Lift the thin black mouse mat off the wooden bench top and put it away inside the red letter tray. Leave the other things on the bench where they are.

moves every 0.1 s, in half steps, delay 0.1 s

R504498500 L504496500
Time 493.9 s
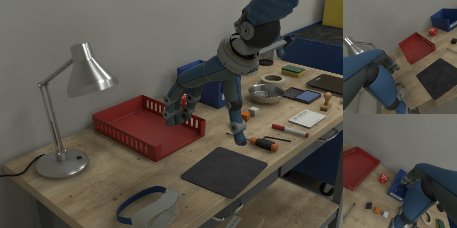C526 R571614626500600500429500570154t526483696i537667699m507668700r478668694e685480598 L519624494500600500571500430154t526517696i537333698m507332700r478331694e585466429

R504494500 L504498500
R504488500e491502509 Le479500516
R504476500e490490507 Le470492525
R503466501e490478507 Le461484536
R503458501e490470507 Le455480541
R504454498e490466507 Le450478545
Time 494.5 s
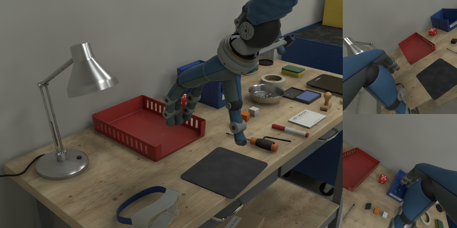C526 R571610626500600500429500570154t526483696i537667699m507668700r478668694e685476598 L519624494500600500571500430154t526517696i537333698m507332700r478331694e581463433

R504450498e491462509 Le450478548
R504450498e491462509 Le450480545
R504454500e491468509 L504496498e453484542
R504462500e491476509 Le461488534
R504472500e491486509
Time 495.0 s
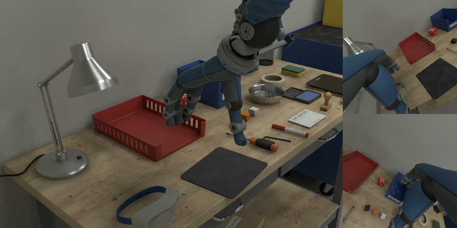C526 R571601626500600500429500570154t526483696i537667699m507668700r478668694e685467597 L519624494500600500571500430154t526517696i537333698m507332700r478331694e574458440

Re491496509
hold
hold
hold
L508506518t500496501i500504501m500504500r500504500
L512518539498502501500t500489502i500511501m500512500r500512500
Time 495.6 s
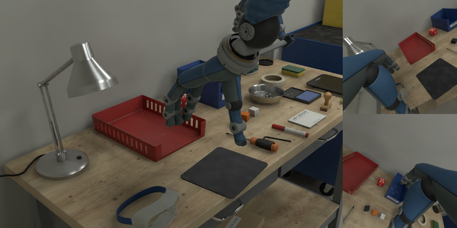C526 R571599626500600500429500570154t526483696i537667699m507668700r478668694e685465597 L519624494500600500571500430154t526517696i537333698m507332700r478331694e572457442

L518538571496504500500i500512501m500512500r500512500
L521554596496506500500t500486500i500512500m500512500r500512500
L525564614496506500500t500489500i500511500m500512500r500512500
R504496500 L525570621496506500500t500491500i500504500m500505500r500505500
L528570622496506502500i500504500m500505500r500505500
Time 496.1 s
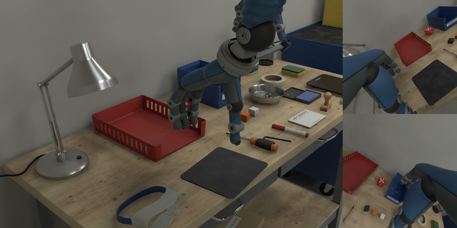C526 R571599626500600500429500570154t526483696i537667699m507668700r478668694e685465597 L521632507501600497570497429124t527500698i537351700m507349699r478349694e569462462

L528570622496508502500t500497500i500501500m500501500
L528574617496508502500t500490500i500506500m500503500
L524578612t500498500i500501500m500501500
L521590601498506501500t500491500i500506500m500505500
L513600584t500505500i500498500m500501500
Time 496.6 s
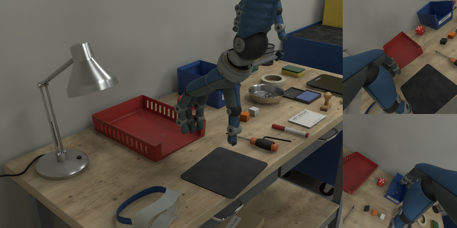C526 R572599626500600500429500570154t526483696i537667699m507668700r478668694e685465597 L525649533502600492567493426110t527491698i537356700m507354700r478353694e570478498

L506610561501504502500
L500612538
L498600519m500499500
L496578506
L496546502
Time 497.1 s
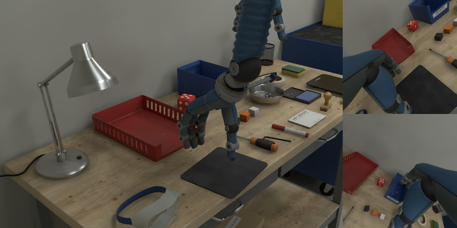C526 R571599626500600500429500570154t526483696i537667699m507668700r478668694e685465597 L526671543502600491565491424114t527495698i537355700m507355699r478353694e565498512

hold
hold
L502498499
hold
hold
